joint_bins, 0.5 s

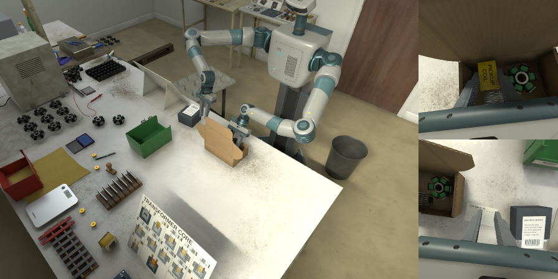R joints 92 46 -105 115 -105 72 -112, 586 -225 927, 17 2 -99, 8 -100 0, 30. L joints 69 21 -96 110 33 -88 98, 626 44 850, 55 5 -83, 8 -100 -1, 44. Torso joints 750. Base. Camera 1444 750 2015, -48 -52 -71, -73 68 -1

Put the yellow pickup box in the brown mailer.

128 128 128 128 128 128 128 61 119 125 122 116 118 138 130 108 128 128 128 128
